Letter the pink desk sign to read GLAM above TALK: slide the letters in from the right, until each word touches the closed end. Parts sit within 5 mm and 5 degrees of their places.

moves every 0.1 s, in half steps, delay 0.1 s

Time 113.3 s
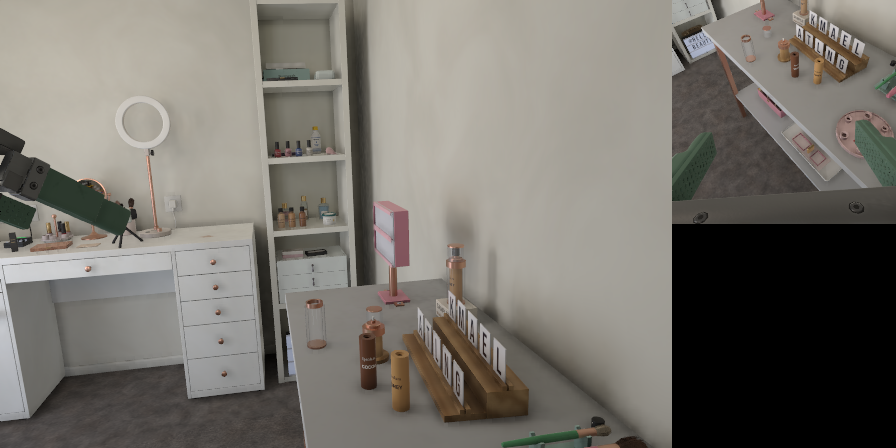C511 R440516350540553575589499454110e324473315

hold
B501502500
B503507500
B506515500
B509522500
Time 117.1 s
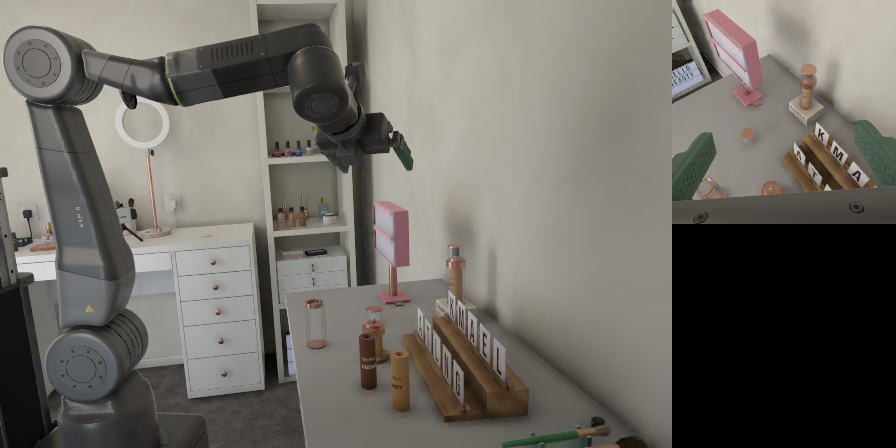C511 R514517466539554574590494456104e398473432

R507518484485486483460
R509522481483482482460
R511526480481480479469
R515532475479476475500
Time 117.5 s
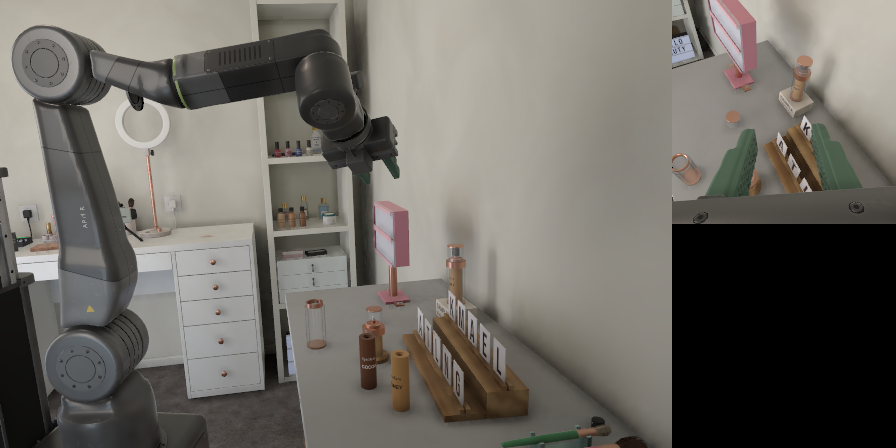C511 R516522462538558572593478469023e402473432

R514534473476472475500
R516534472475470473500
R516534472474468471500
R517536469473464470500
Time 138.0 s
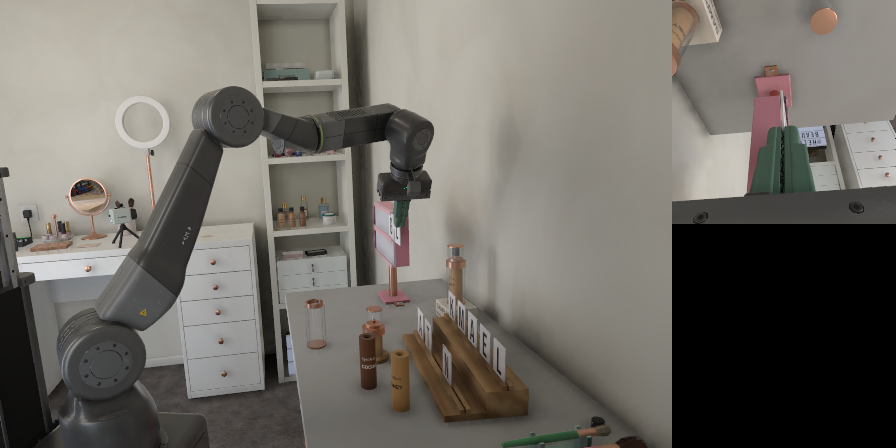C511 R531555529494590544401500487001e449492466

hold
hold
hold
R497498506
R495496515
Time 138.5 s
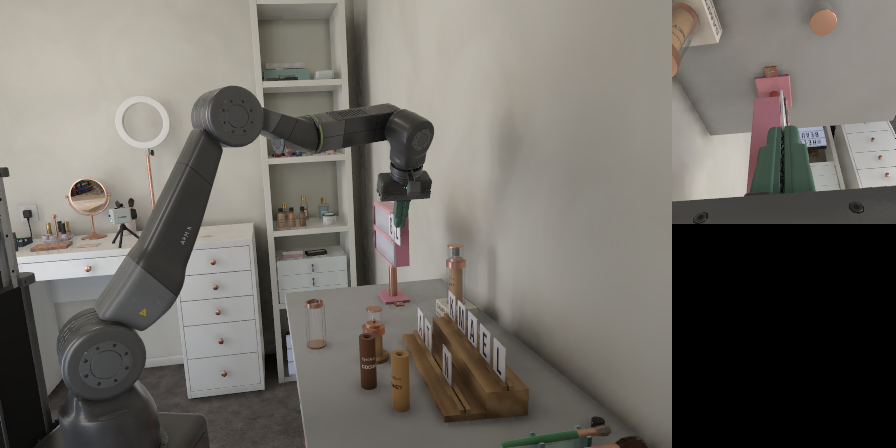C511 R531555529494590544401500487001e449492466

R494498522
R495498526
R495498531
R493496532
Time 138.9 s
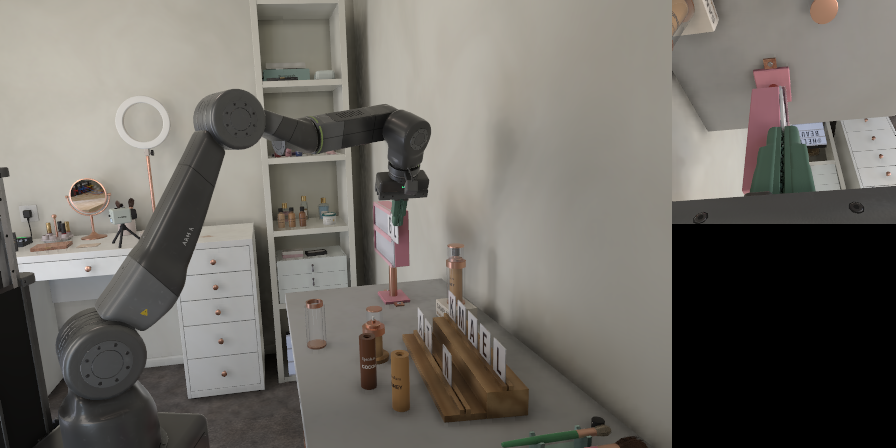C511 R530555535494590544401500487001e450493469

R492498530
R493498527
R494498522
R496498516
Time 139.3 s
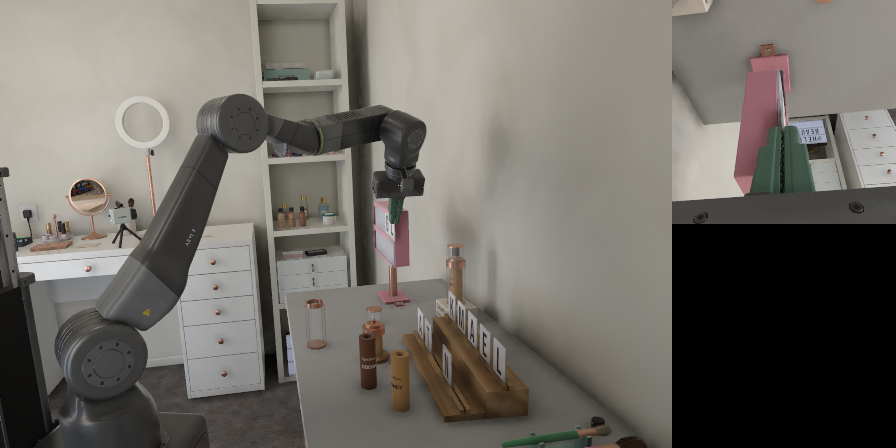C511 R529555541494590544401500487001e450495472

hold
hold
hold
R497498499500500500521
hold
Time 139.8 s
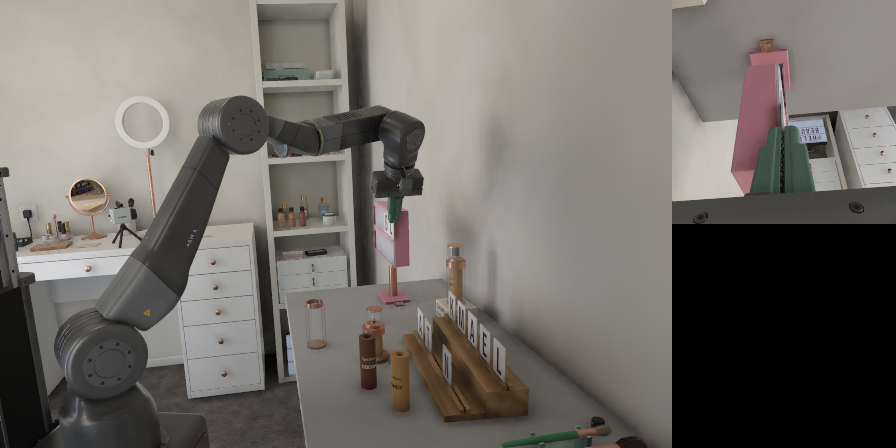C511 R529555542494590544401500487001e450495472

hold
hold
hold
hold
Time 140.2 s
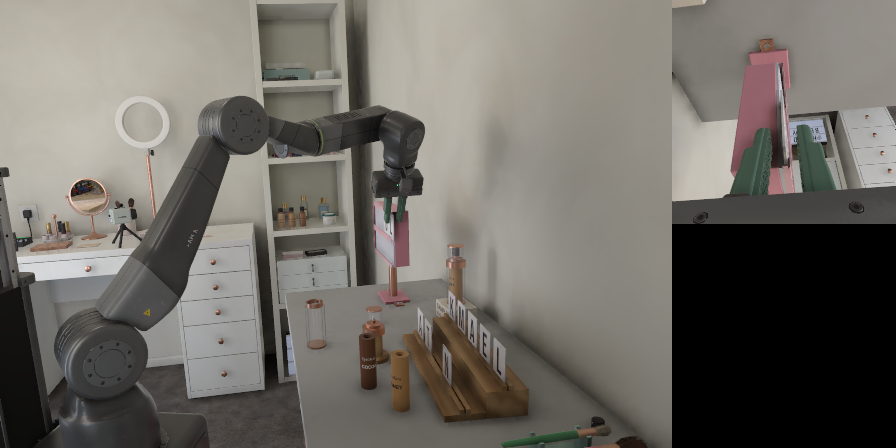C511 R529555542494590544401500486022e450495472

R498496489
R501492474
R504494451
R507502429
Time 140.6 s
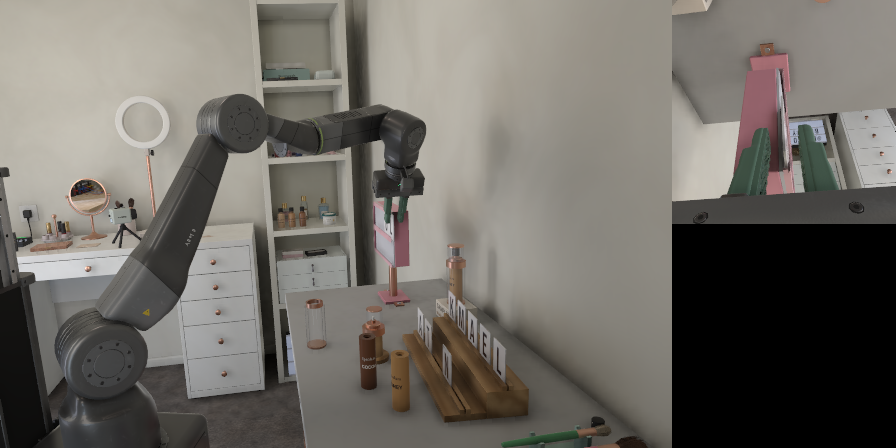C511 R530555537494590544401500487022e450494470

R508516414
R507534410500502500500
R508548412500504500500
R508554414500504500500
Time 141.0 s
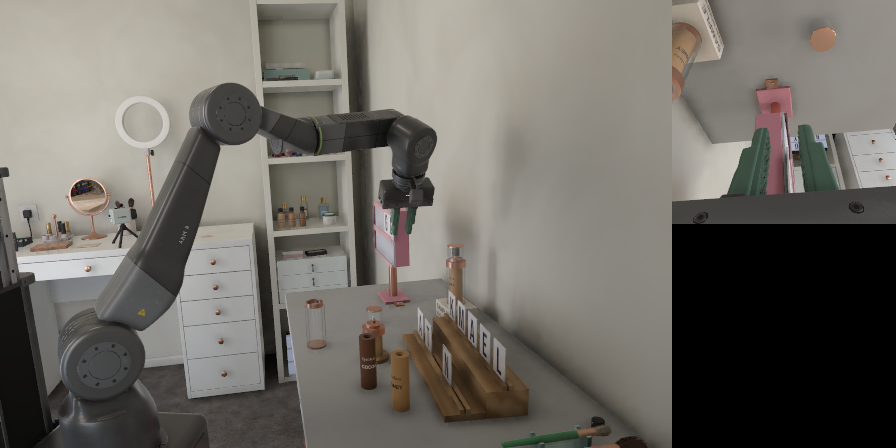C511 R532562519494590544401500488022e449490461

R508554414500504500500
R508556414500506500500
R506558415
R507560417499504498500
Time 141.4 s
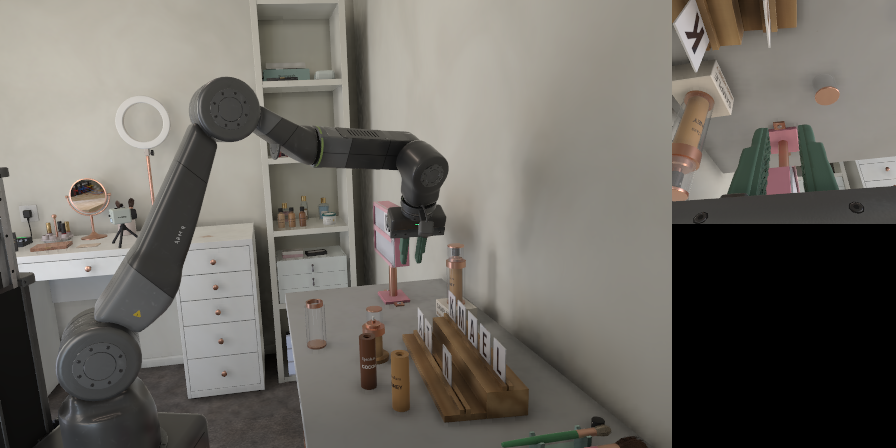C511 R534574501496589545400499491022e451490454

R509562425499504498500
R510564438500504500500
R509556455
R507540473
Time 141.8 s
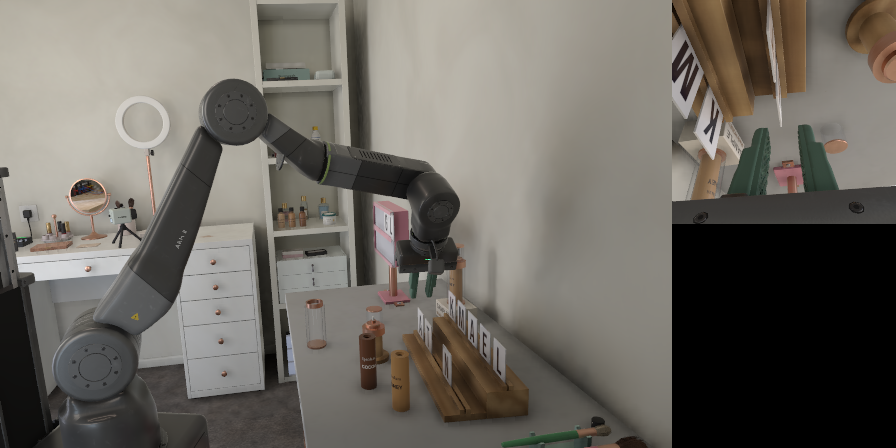C511 R536588487497589545400500494022e456492450

R504524486
hold
hold
hold
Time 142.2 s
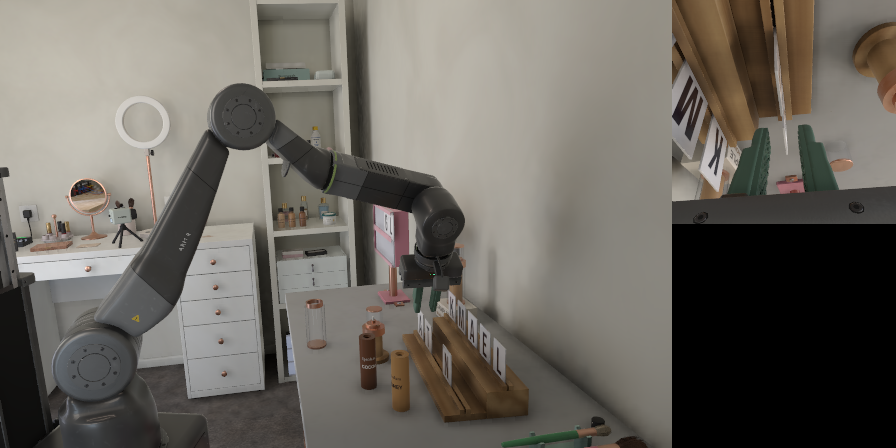C511 R537591486497589545400500494022e457493450

hold
R498508504
R498518508
R498528513
R496532514
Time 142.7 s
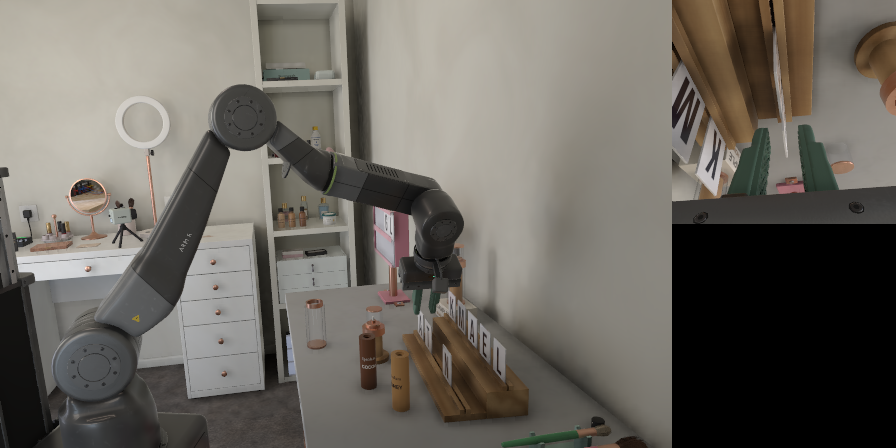C511 R537594487497589545400500494022e459494451

R496528514
R497518511
hold
hold
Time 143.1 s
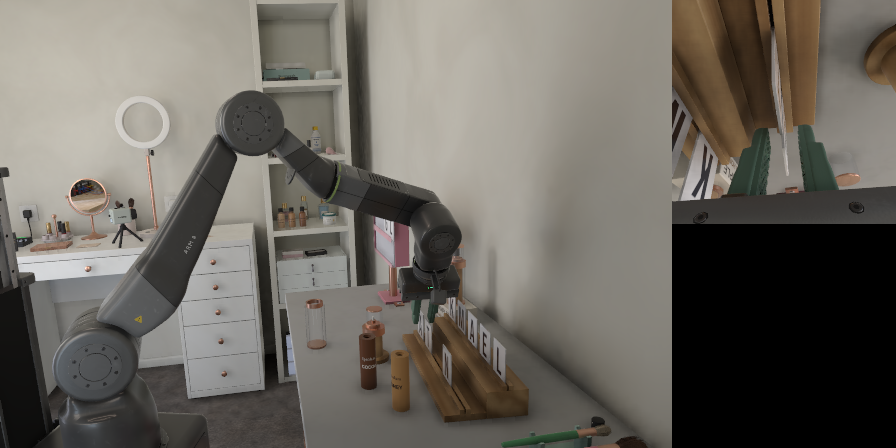C511 R537599490497589545400500494022e461496453

R499498498500500500478
hold
hold
hold
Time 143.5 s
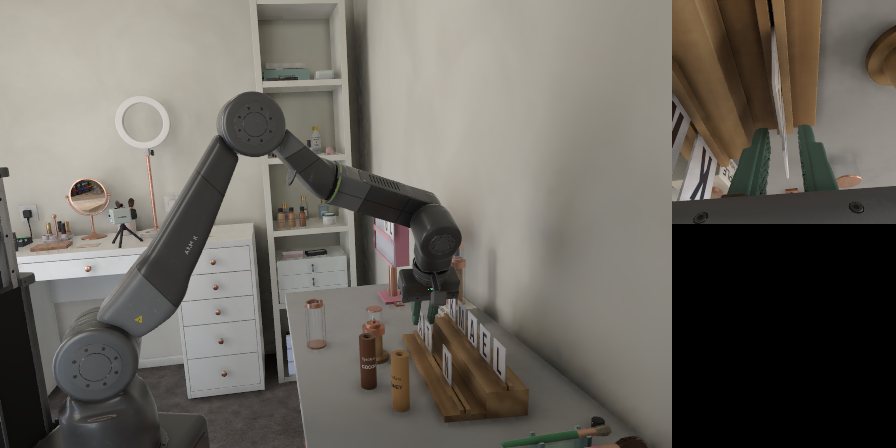C511 R537599490497590544400499494015e461496453

hold
hold
R497496499
R497482499
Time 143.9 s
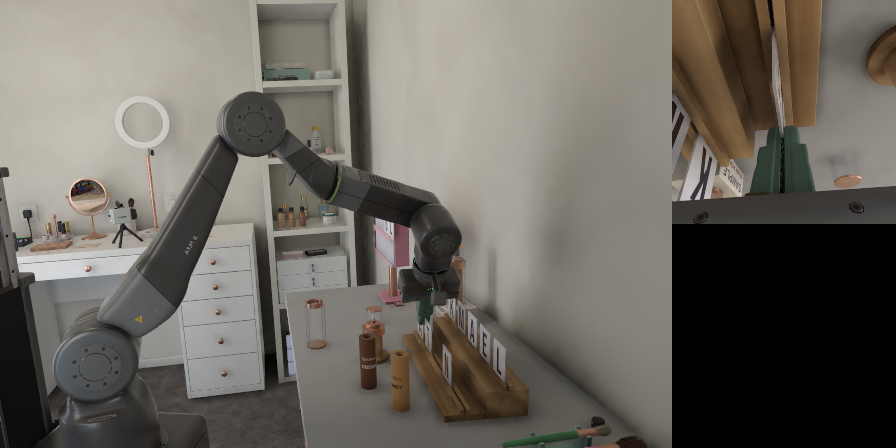C511 R537599490497590544400500494001e461496453

R497462499
R497438499
R499420498
R497406499
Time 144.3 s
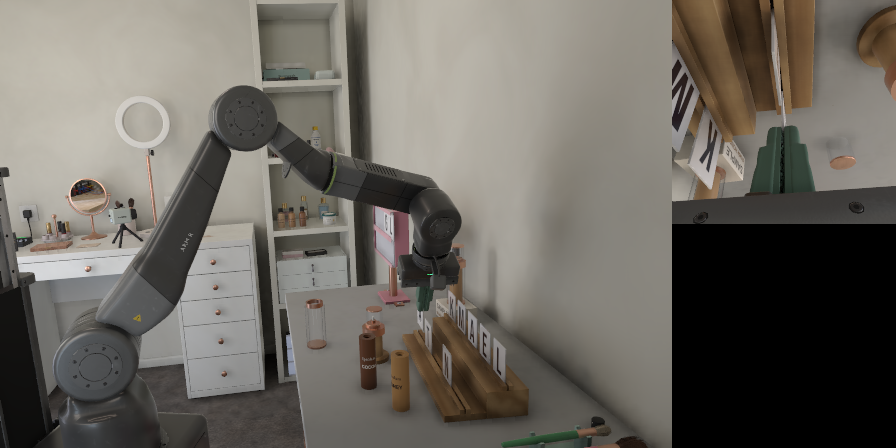C511 R537588490497590544400500494001e456492452

R496402505
R494404522500498500500
R494410541500496500500
R488424563500494500500
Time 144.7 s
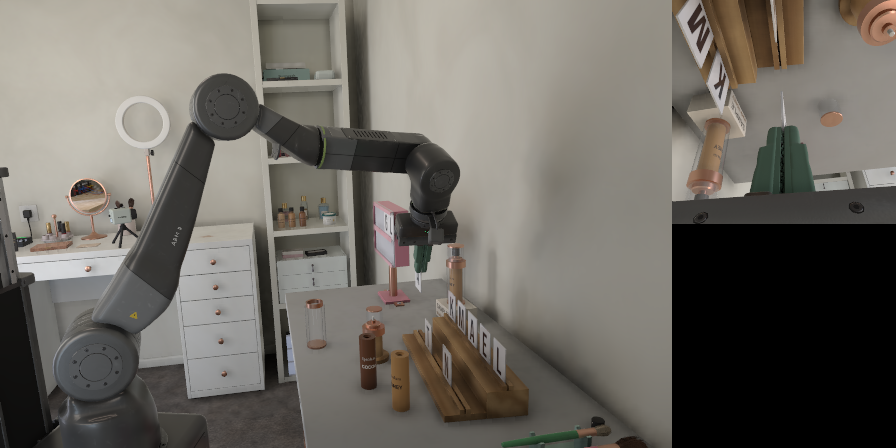C511 R536567494496590544400500492001e450488452

R485440581502494499500
R483458593502494499500
R484470595500494500500
R485478592
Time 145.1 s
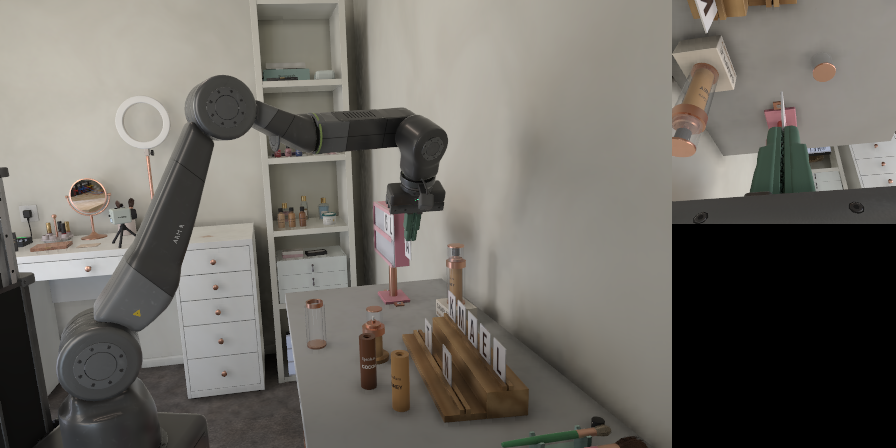C511 R533558513495590544401500488001e449489459

R486482583502498499500
R487488561
R491492540
R497498518
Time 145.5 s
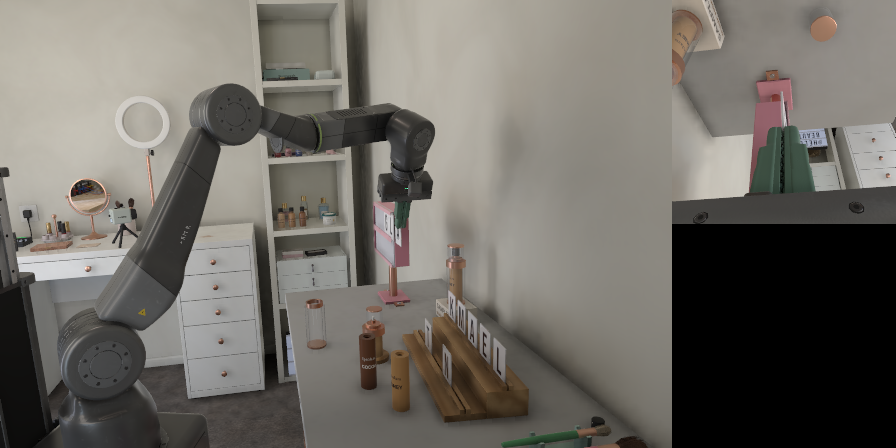C511 R531555527494590544401500487001e449491465

hold
hold
hold
R495498507
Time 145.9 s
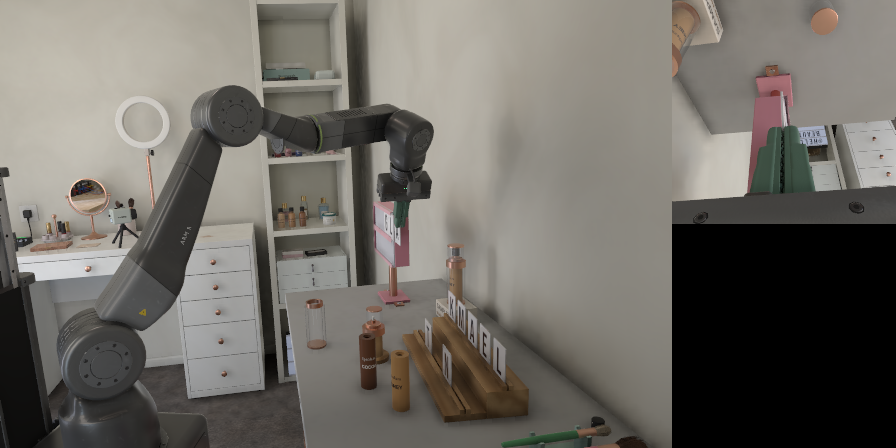C511 R531555528494589544401500487001e449492465

R495498515
R495498524
R495498526
R492498530
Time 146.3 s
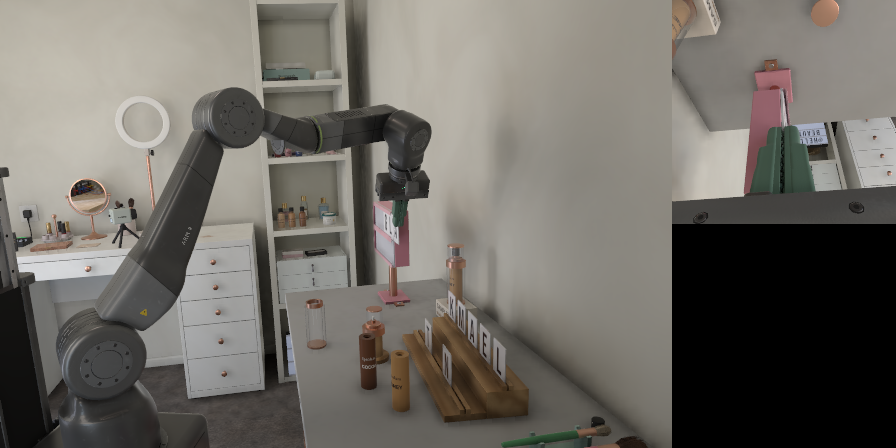C511 R530556533494590544401500487001e449493468

R492496530
R494498529
R496500528
R494498522
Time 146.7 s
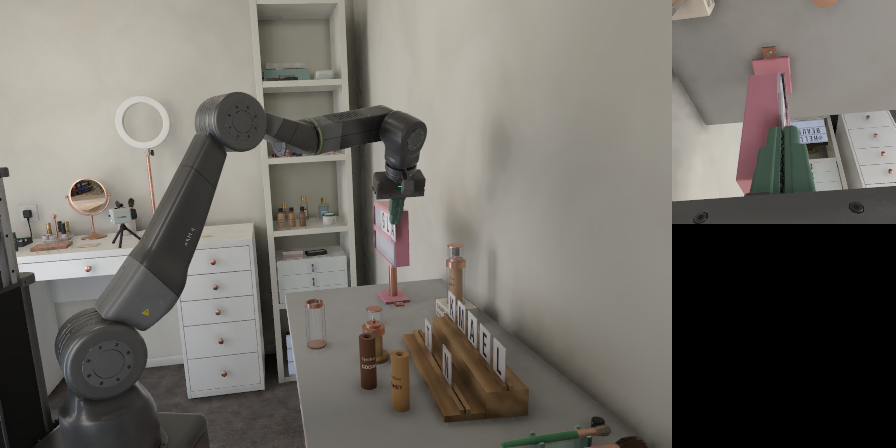C511 R529555540494589544401500487001e450495471

R495498515
R497498506
hold
hold
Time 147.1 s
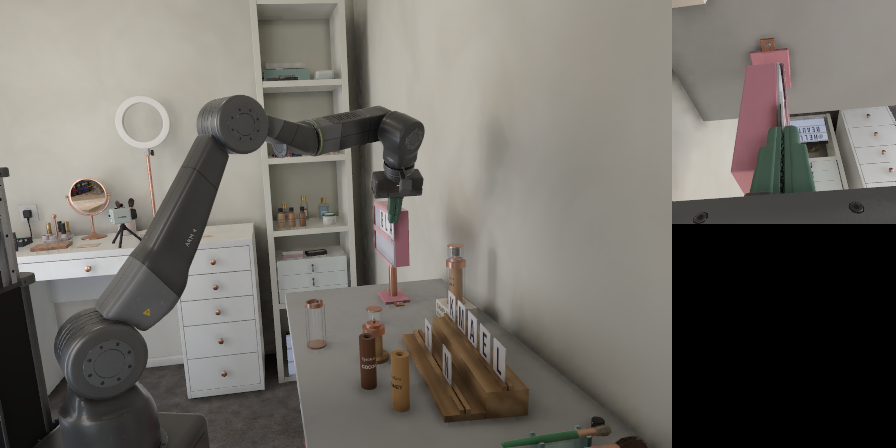C511 R529555542494589544401500487001e450495472

R497498499500498500521
hold
R499498498500500500500
hold
hold
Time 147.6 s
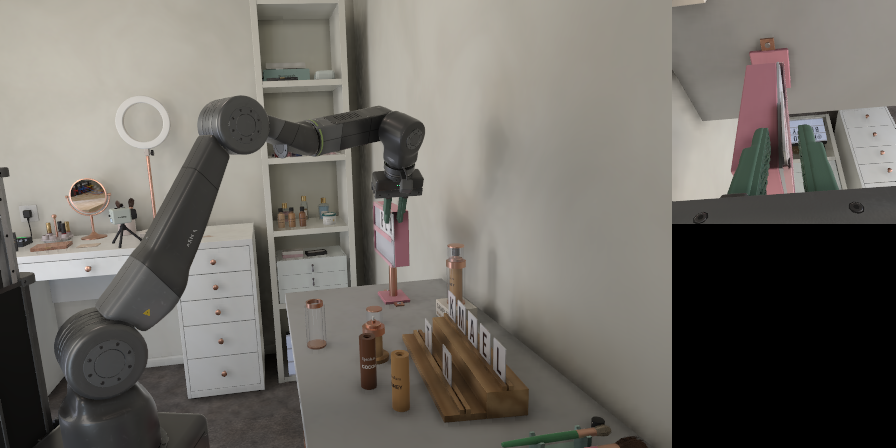C511 R529555542494590544401500486022e450495472

R496498498
R497498495
R500494484
R503490466
R510494441
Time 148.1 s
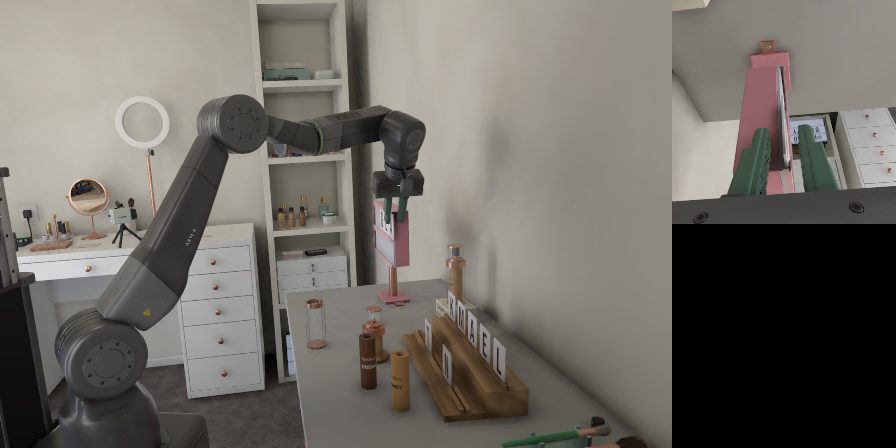C511 R530555539494590544401500486022e450494470

R516500421
R524514410
R529528407500502500500
R530536408
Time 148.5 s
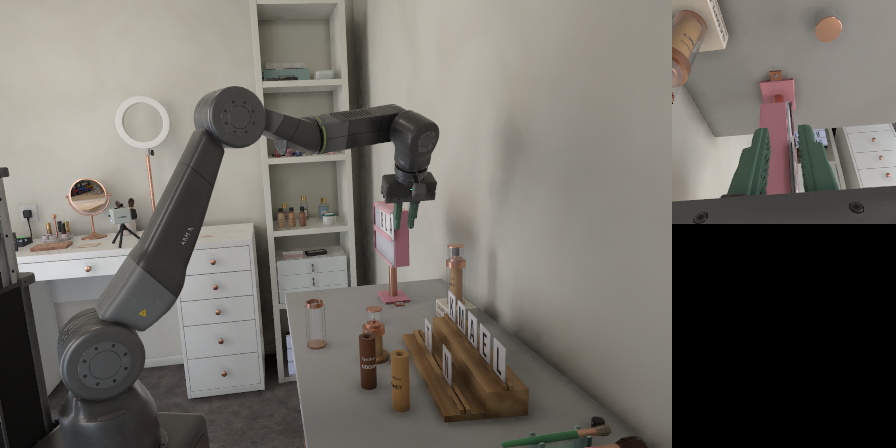C511 R535558521494589544401500487022e451492463

R531538410500504500500
R532538412500504500500
R532540412500504500500
R531540410500504500500
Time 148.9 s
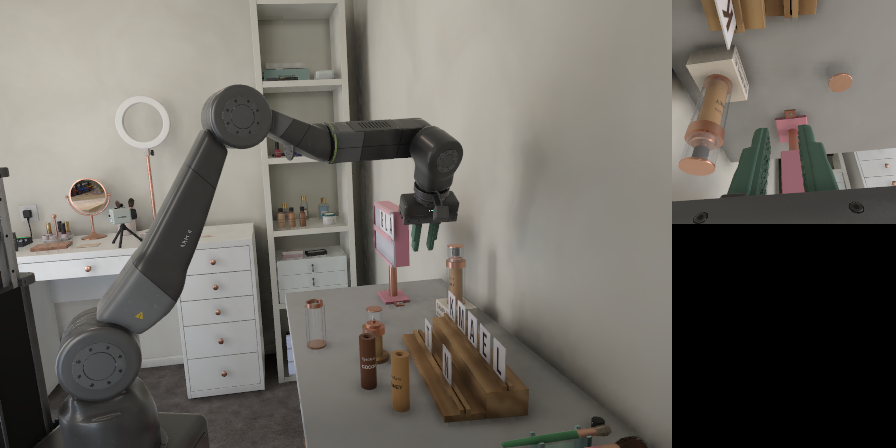C511 R542567502495589545401500489022e456493456

R531540410500506500500
R533538409
R532538412500504500500
R531538419
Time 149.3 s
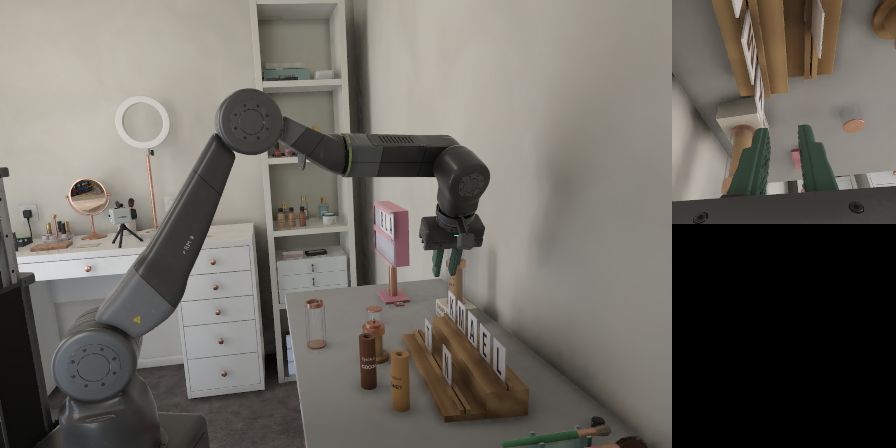C511 R549575483496589545400500493022e462496449

R529536430
R524528449499502498500
R514518469
R505508485
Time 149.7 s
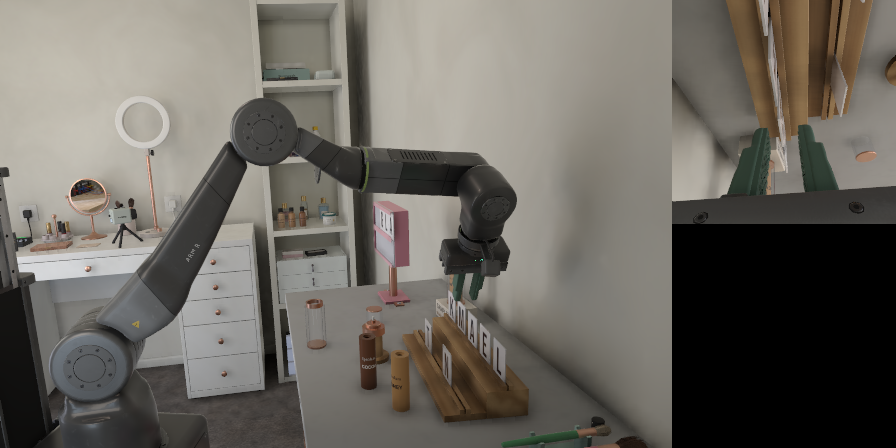C511 R555582472497589545400500494022e467499444

hold
hold
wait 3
R498498501
hold
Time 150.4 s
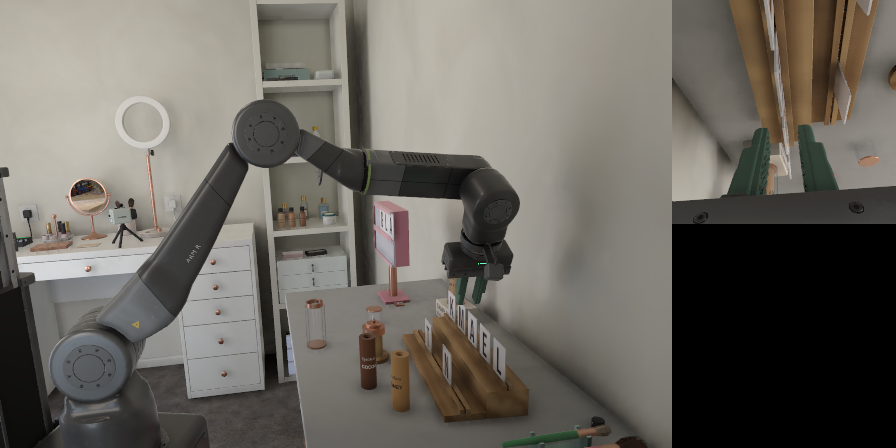C511 R555582471497589545400500494022e468500444

hold
hold
R499508505
R499520510
R497530515
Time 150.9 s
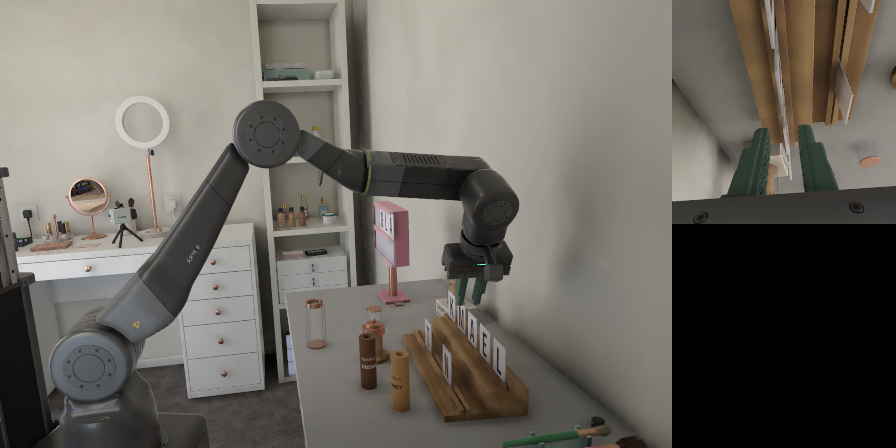C511 R555585472497589545400500494022e468500445

R497530515
R497524515
R497518511
R499510505
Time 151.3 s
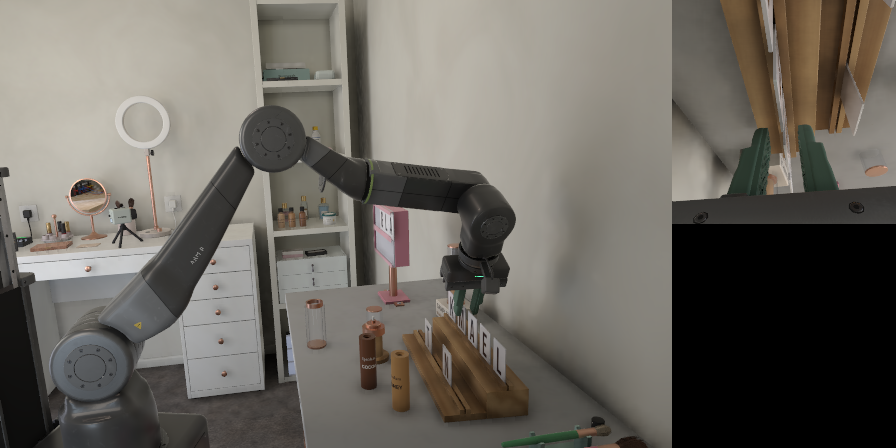C511 R555590476497589545400500494022e470502447

hold
hold
R496498498500500500478
hold
hold
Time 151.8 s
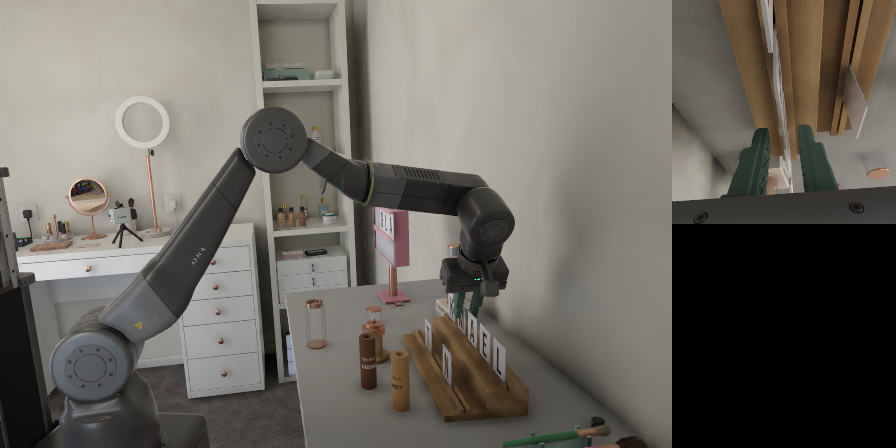C511 R555591476497589545400500494022e470502447

hold
R499496498
R499482498
R497464499
